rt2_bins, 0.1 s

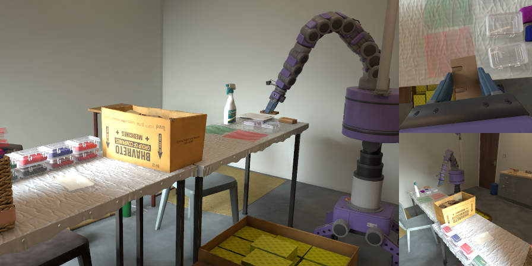R 547 216 156, 42 0 -91, 0 -100 0, 57. Base. Camera -306 2434 555, 50 -84 -23, -86 -52 3

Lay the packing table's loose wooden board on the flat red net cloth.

0 128 128 128 128 128 128 126 142 121 128
